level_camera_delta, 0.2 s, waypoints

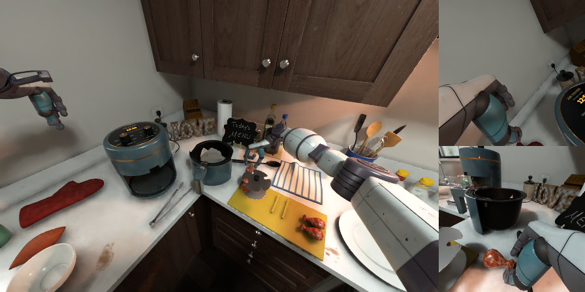R 194 611 656, -20 89 -42, -90 0 43, 20, tips 21 30 153, 22 86 155, 9 54 92. L -549 217 461, -13 97 21, 51 25 -82, 49, tips 22 -23 153, 30 -93 154, 6 -93 154. Base. Head 0 36. Camera 1547, 0 59 81, 100 0 0

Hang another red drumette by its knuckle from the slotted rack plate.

R500507501499500500494t500505500i500495500m500500499 L500500500500500500499t500500500i500500500m500500500 B500500500
